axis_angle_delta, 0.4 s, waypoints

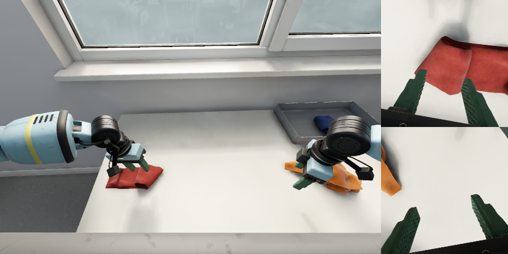R 372 -356 902, 0 0 -100, -87 49 0, 70. L 424 192 853, -3 -21 -98, 12 97 -21, 49. Base. Head 0 48. Camera 156 0 1379, 67 0 -74, 0 -100 0

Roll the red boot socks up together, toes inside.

right rotation: 0.61 -0.09 0.78 0.1
left position: -0.3 -3.7 -2.7; rotation: 0.92 -0.19 -0.35 26.8
base: 0.0 0.0 0.0
head: 0.0 -0.1
